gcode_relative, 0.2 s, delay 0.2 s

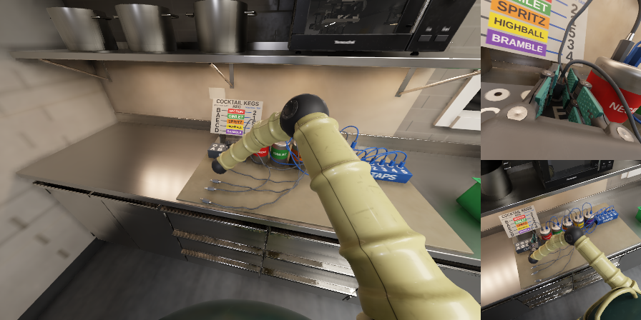R 955 106 106, 93 -36 -1, -36 -93 -1, 18. Base. Camera 137 12 603, 80 10 -60, 13 -99 0

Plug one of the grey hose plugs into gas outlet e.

G91 G1 X0.2 Y-0.2 Z-0.8 A0.3 B0.1 C0.1 S29.2
